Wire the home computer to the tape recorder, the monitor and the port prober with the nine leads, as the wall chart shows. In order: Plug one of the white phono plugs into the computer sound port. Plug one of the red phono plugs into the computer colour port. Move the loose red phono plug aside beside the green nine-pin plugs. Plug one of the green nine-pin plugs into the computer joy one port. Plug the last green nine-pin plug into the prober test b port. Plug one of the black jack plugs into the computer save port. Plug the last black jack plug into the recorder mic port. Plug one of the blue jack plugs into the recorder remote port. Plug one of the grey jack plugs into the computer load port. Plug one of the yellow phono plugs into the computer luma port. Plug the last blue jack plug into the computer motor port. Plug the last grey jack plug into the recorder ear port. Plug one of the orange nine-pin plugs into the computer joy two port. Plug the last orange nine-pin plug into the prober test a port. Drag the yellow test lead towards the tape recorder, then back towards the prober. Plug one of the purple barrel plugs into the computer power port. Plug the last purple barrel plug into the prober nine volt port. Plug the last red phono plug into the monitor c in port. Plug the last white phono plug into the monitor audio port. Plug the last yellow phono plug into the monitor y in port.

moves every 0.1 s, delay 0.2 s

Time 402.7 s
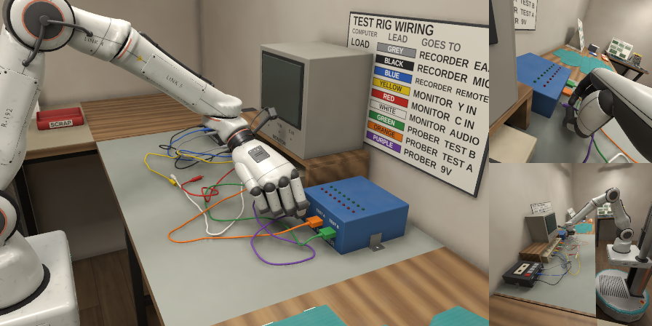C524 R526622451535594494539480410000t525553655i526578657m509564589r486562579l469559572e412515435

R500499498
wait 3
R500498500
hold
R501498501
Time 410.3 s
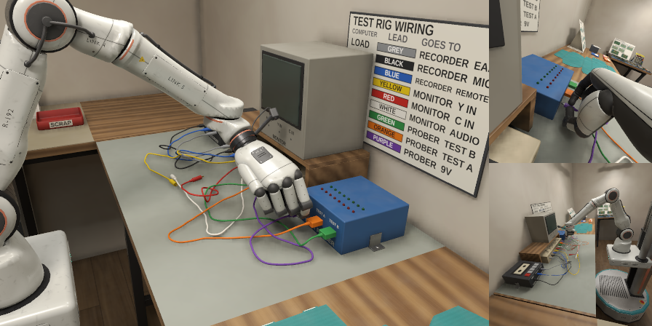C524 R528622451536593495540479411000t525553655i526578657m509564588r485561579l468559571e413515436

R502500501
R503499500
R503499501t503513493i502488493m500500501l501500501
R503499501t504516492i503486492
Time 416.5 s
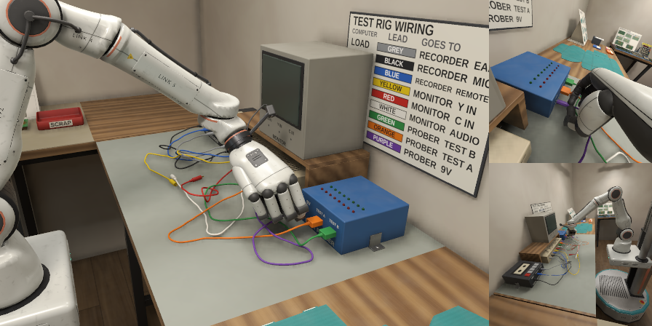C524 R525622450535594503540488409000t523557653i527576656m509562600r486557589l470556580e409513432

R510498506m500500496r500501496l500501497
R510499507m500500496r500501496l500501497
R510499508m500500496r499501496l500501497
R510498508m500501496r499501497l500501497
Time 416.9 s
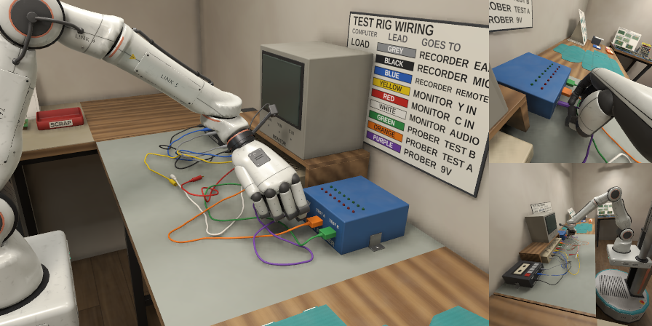C524 R526622450535594503539488409000t520557653i527577657m509562594r486558584l470558576e410513432

hold
Rm500502498r500502498l500501498
hold
hold
R505498507
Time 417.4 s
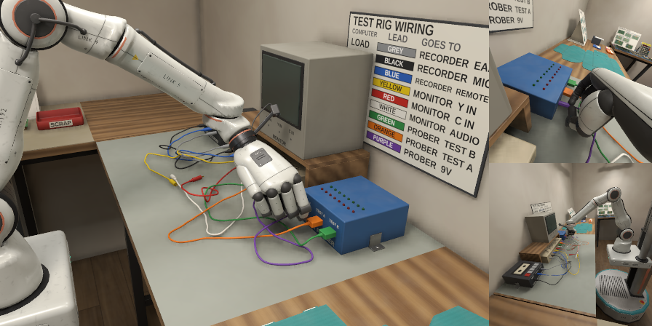C524 R527622450535594503539488409000t520557653i526577657m509564589r486560580l469560572e411514433

R503498507
R503499507
hold
R505499506
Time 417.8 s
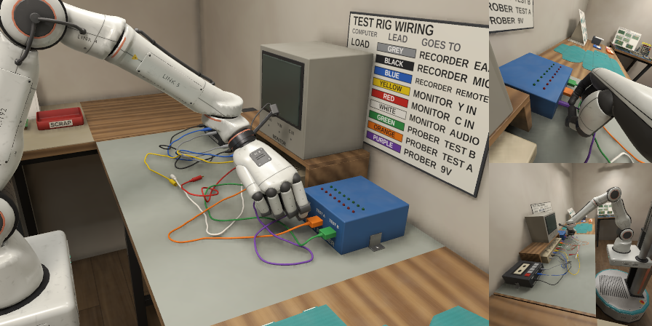C524 R527622451535593503539488409000t520557653i526577657m509564589r486560580l469560572e411513433

R506498506
R508498507
hold
R508497507
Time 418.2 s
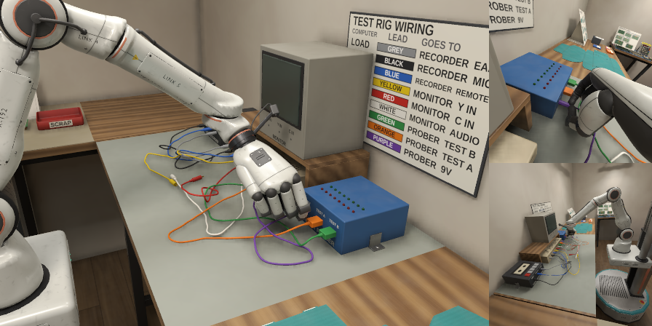C524 R527623451535594503539488409000t521557653i526577657m509564589r486560580l469560572e411514433

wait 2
R506498505t507516492i504482489m500500501r499501500l501499501
R503498502t505506496i502492494m500501504r500498503l502497503
R500498500t504496500i500503498m500496510r500497509l501497509
R499499499t503492502i499507500m500495511r500497512l501498507
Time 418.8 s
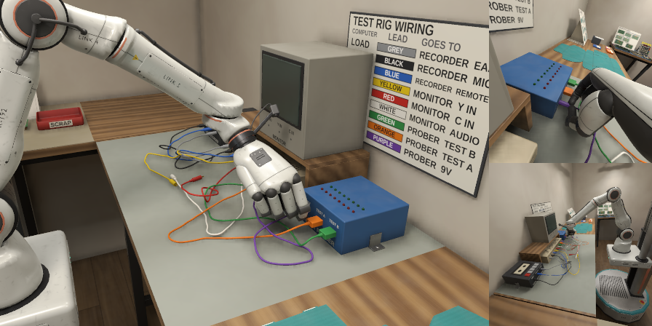C524 R527623451535593503539488409000t521557653i526577657m509564590r486560580l469559573e411513433

R499499498t503492502i499507500m500499510l500499504
R498500498t501495501i499505501r500501504l500500502
Rt500499500i500501500m500501503r500501502l500500502
Ri500499500m500501502r500500501l500500503
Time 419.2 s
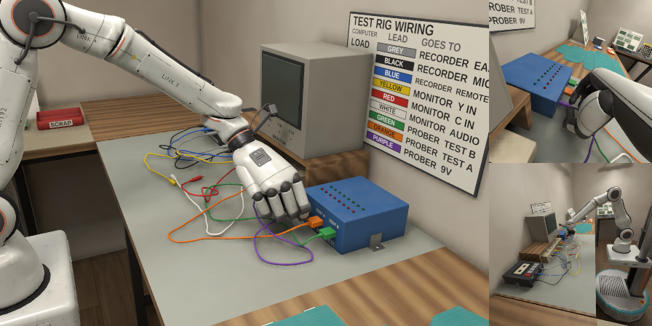C524 R526623451535593504541488409002t524549655i525585656m509561603r486557592l470556581e410513432

hold
Rl501500502
R499498499t500498500i500501500
R496491499
R491483500
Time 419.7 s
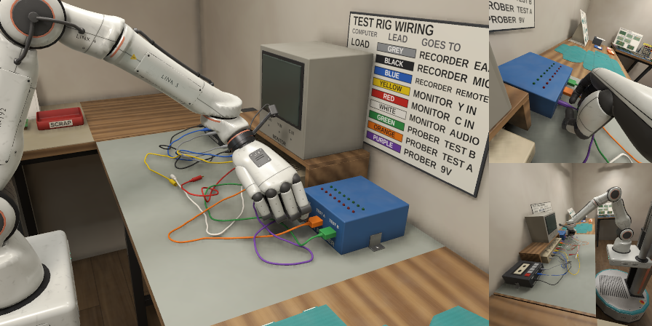C524 R526623451535594504541488409004t524549654i525585657m509562605r486557594l470556584e410513432

R481479507501498500500
R472478515501497500500
R464482522501496500500
R461488528502495500500
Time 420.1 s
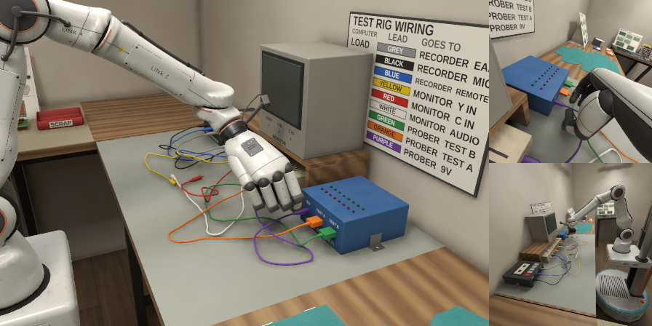C524 R519615454535593505543489410006t524547655i525586657m509562606r486557594l470556584e402510429

R459493530503494501500
R459495530503494501500
R459497531503494501500
R459499531503494502500
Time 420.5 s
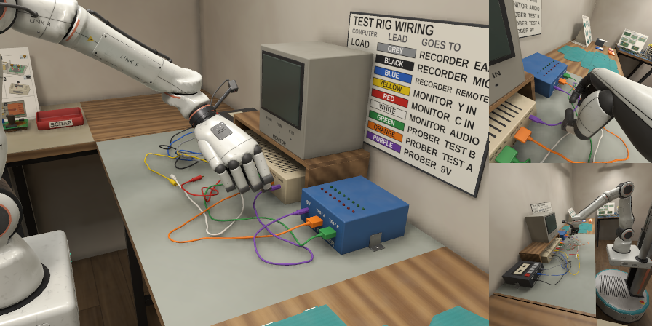C524 R502611467535593511550491414006t524547655i525586657m509562606r486557594l470556584e391507425

R459501532503494502500
R460502531503494501500
R459504532503494501500
R459505531503494502500
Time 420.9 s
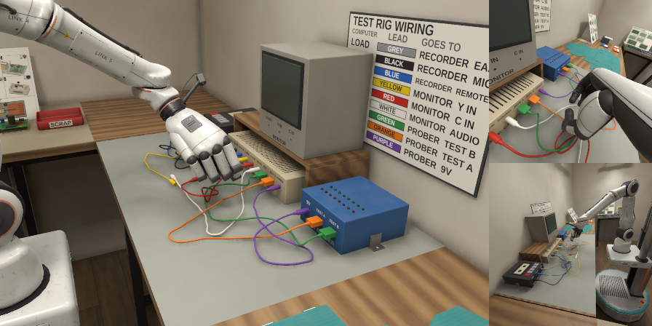C524 R484611481534593517557494418006t524547655i525586657m509562606r486557594l470556584e385506422

R460507531504493502500
R461508531504493502500
R465510529503494502500
R469513527502495502500
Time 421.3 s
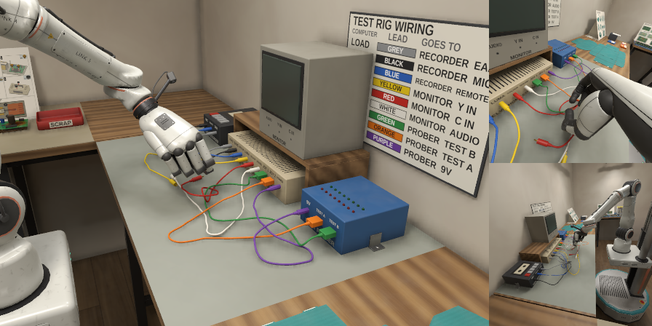C524 R467613495532592523564498423006t524547655i525586657m509562606r486557594l470556584e383506422

R479515521502496501500
R489515515502497501500
R497515509
R502512504
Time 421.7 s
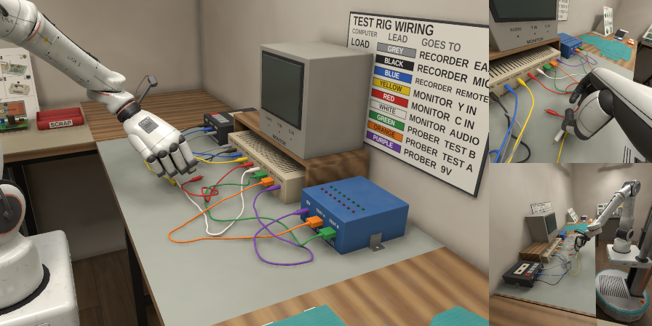C524 R457620505530592527567499426006t524547655i525586657m509562606r486557594l470556584e383507427

R502507501
hold
hold
hold
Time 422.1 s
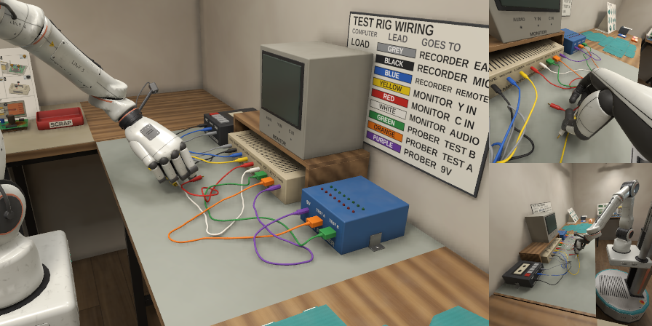C524 R457623506529592528568501427006t524547655i525586657m509562606r486557594l470556584e384507430

hold
hold
R501500499
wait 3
R505501503
R511503508501500500500
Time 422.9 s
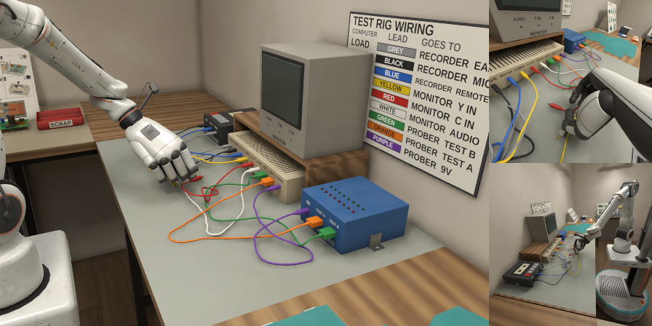C524 R458623506529592528568501427006t524547655i525586657m509562606r486557594l470556584e384507430

R514506512
R513509512
R509511508500499500500
R505512504
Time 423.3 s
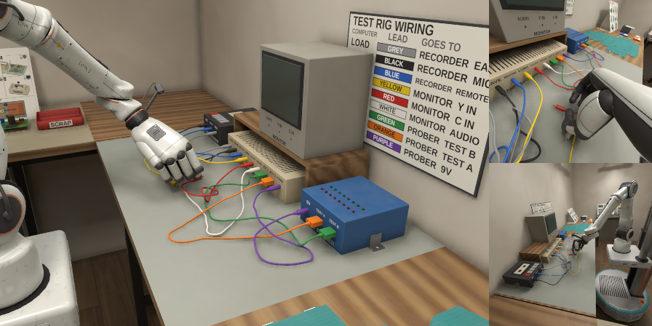C524 R462625511529592528568501427006t524547655i525586657m509562606r486557594l470556584e388509436

R503509502
R502507501
R501504500
hold
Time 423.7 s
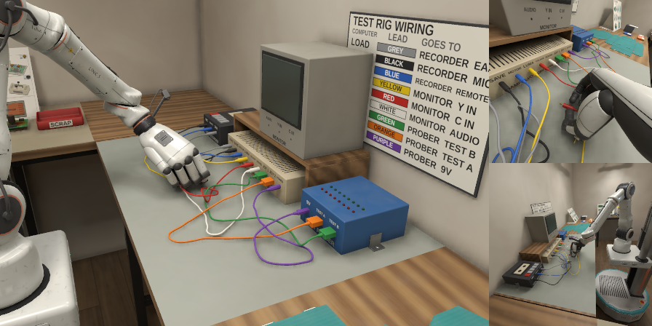C524 R465630513528592528569501427006t524547655i525586657m509562606r486557594l470556584e389510440

hold
Rt500505500i500496500
hold
Ri500495500
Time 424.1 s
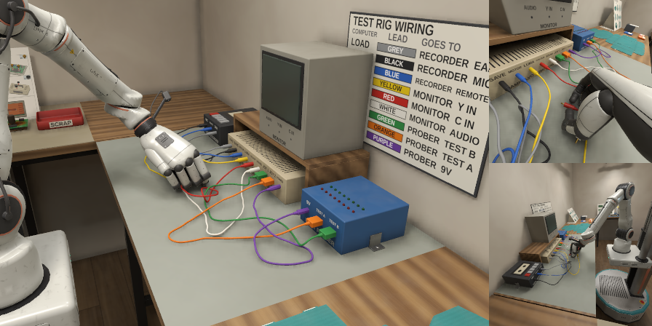C524 R465631513529592528569501427004t524548654i525585656m509562606r486557594l470556584e389510440

Rt500503500i501496500
Ri501495500
Rt500502499i500497499
Rt501512494i502487493m500500496r500501497l500500497
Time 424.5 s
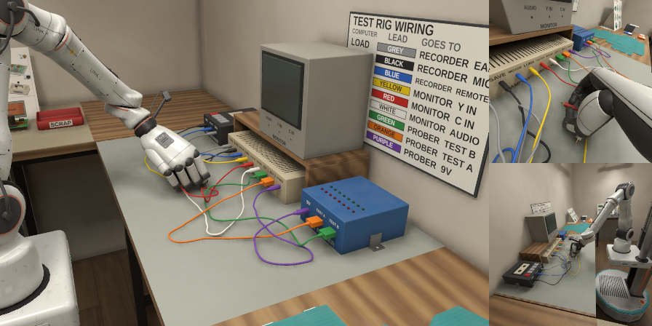C524 R465631513529592528569501427000t525552654i526580657m509562606r486557594l470556584e389510440

Rt503521489i504480487m500499495r500500496
R499497499t503523488i504478487m500500495r500500496l501501496
R499492498t503522489i504480488m500500495r500500496l501501496
R500488498t503521489m500500496r500500496
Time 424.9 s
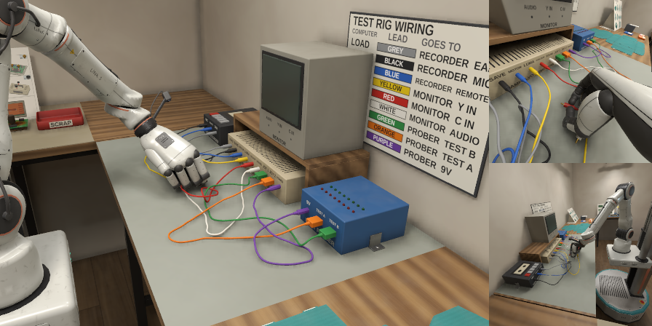C524 R465631513528592528569501427000t525553653i527578656m509562601r486557590l470556582e390510440

R502485498t502517492i502484491m500500496r500501496l500501497
R503483498t502513494i502487493m500500496r500501496l500501497
R503483497t502511495i501489494m500500496r500501496l500501497
R503486496m500500496r499501496l500501497
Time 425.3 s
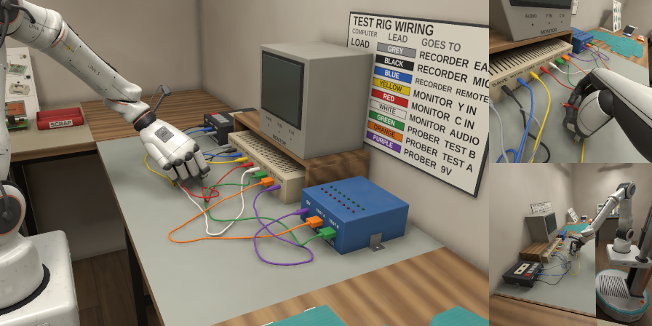C524 R465625513528592528569501427000t524554654i528578656m509562595r486558585l470558576e388509436

R503489497m500501496r499501497l500501497
R502494498
Rm500502498r500502498
hold
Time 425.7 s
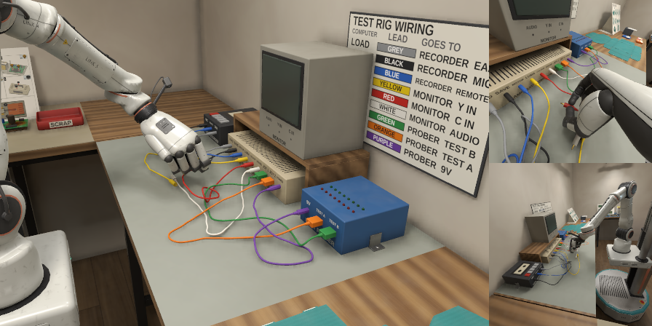C524 R466620512528592528569501427000t525553654i526578656m509563590r486559581l469559573e387508434

R500499499
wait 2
R506494496500501500500
R514488491500502500500
R523481485501504499500
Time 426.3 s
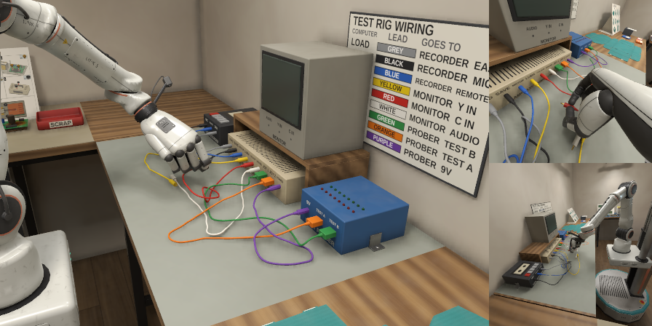C524 R467620511529592528568501427000t525553654i526578656m509564589r486560580l469559572e387508434

R530476481501506499500
R535473478501508498500
R537472476501509498500t501512494i503488493r499501499
R538472475501509498500t501515493i503485492
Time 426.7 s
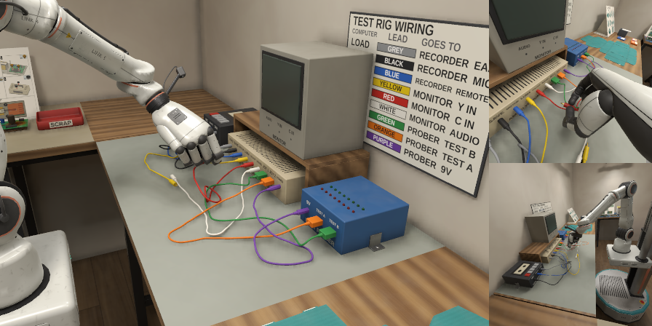C524 R480610504532591527562501422000t525553654i526578656m509564589r486560580l469559572e388507430

R538474475501509498500t501517491i503483490
R539476475501509497500t502520489i503481488
R541478475501508497500t503522488i505479486
R541482479501508497500t503524486i505477484
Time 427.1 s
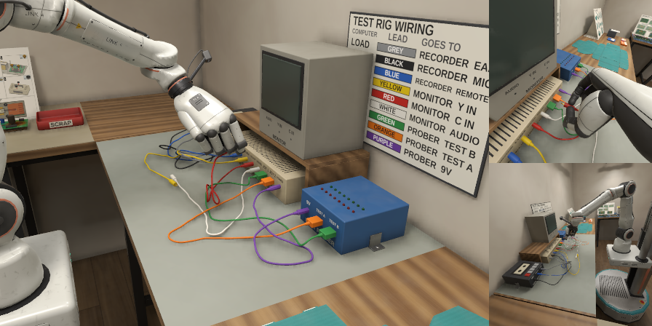C524 R497599493537590524552502414000t524554654i526578657m509564589r485561579l469559572e390507428

R540486485501508497500
R533494494500506498500
R527499501
R518503505
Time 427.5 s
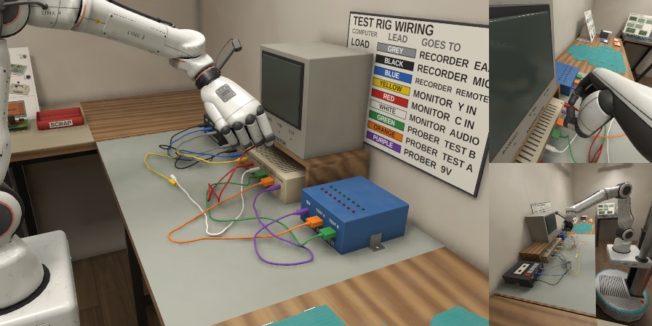C524 R514593487541589522543502410000t523554654i526578657m509564589r485561579l469559572e397509432

R512502505
R506501503t504522488i504478486
R501500500500501499500t503518491i503481489m500500499r500501498l500501499
R499499499t503514493i503485491m500501497l500501498
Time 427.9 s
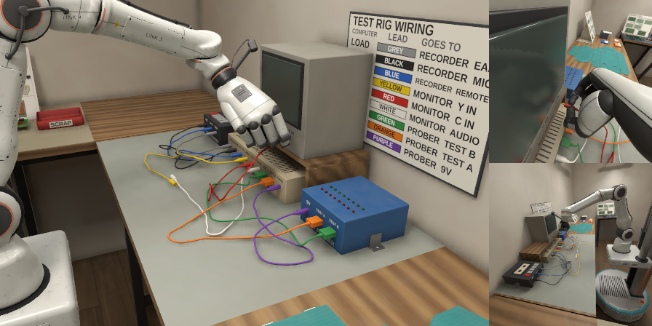C524 R520594489541589521542502409000t523554654i527578657m509564589r485561579l469559572e402511436

Rt502510495i501489493m500501498r500502498
Rm499500500r500501500l501500500
Ri498490494m500499502r500500501
hold
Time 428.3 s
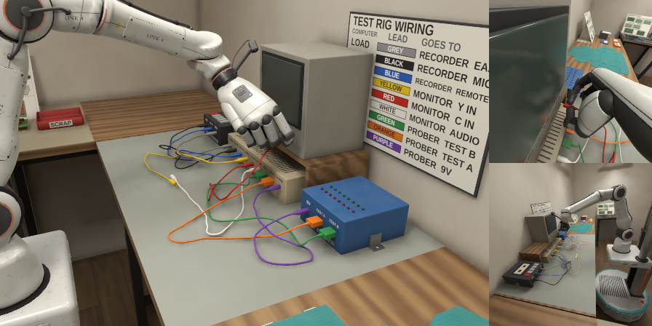C524 R520594489542588520541501409000t523554654i527578657m509565587r486562578l468560571e402511436

hold
R499498499
hold
hold
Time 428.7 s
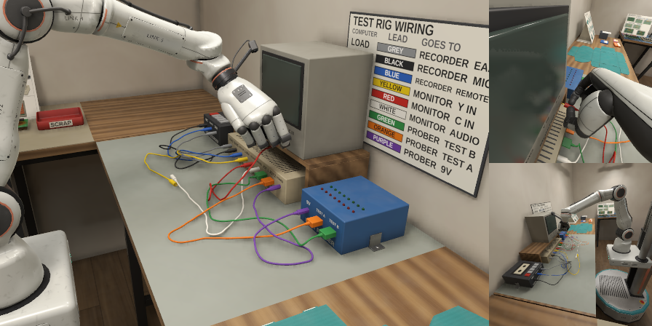C524 R520594489542588521541501409000t523554654i526578657m509564588r486562578l469560571e402511436

R499499499
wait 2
R501501500
R503503500
R503502500
R502500500
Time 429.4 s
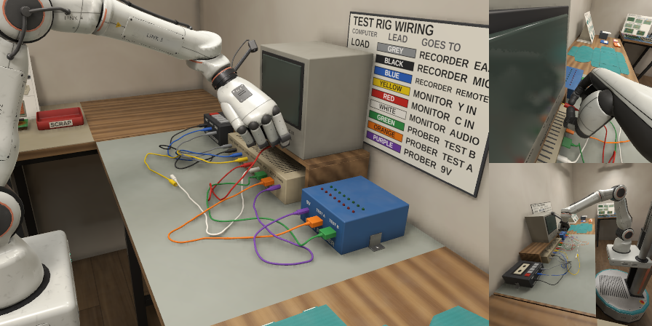C524 R520595489542588521541501409000t523554654i526578657m509564588r486562578l469560571e403512437

R501499500
R501499499
R501499499
R502499500
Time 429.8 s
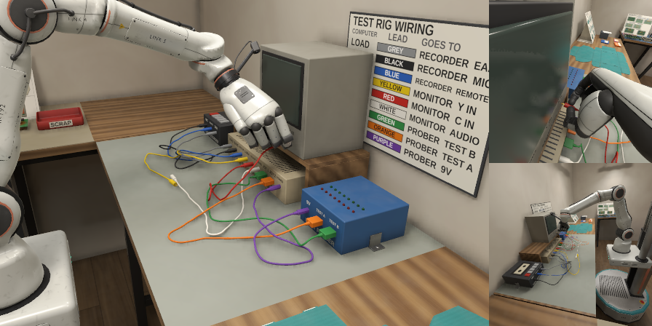C524 R521595490542588521541501409000t523554654i526578657m509564588r486562578l469560571e403512437

hold
R501499500
R501497500
R501496500
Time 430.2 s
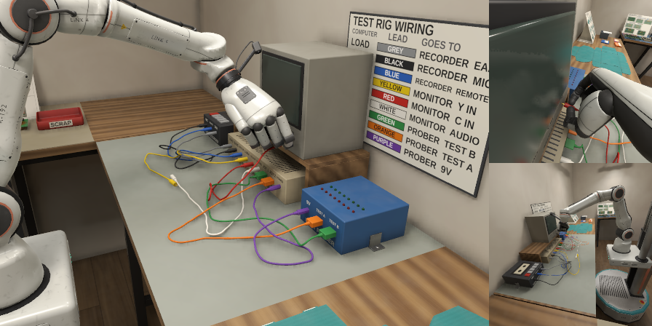C524 R522595490542588520541501409000t523554654i526578657m509564588r486562578l469560571e404512437

R501495500t503513494i503486492l501499501
R501495500t504515493i504484490
R502495500t504518491i504481488
R503495501t505520489i502479486
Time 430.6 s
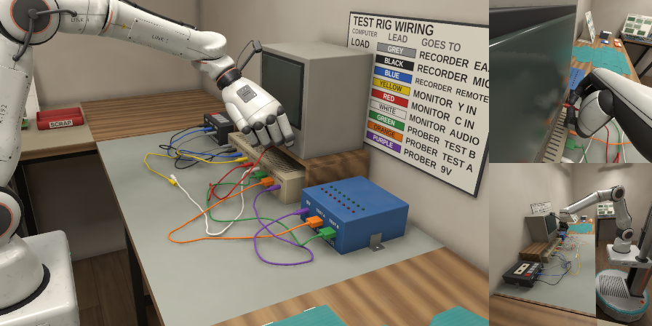C524 R522594490542588520541502409000t522554654i527578657m509564588r486562579l469560572e404512438

Rt506522487i501477484
Rt507524487i505476483
hold
hold
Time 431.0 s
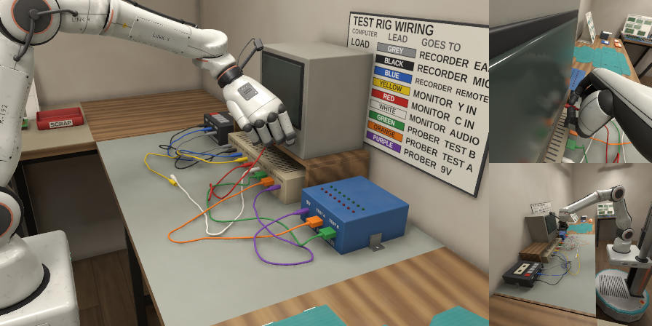C524 R523594490542588520541501409000t521554654i526579657m509564588r486561579l469559572e404513438

hold
R501497500
R502497501
R502497501
R502496501
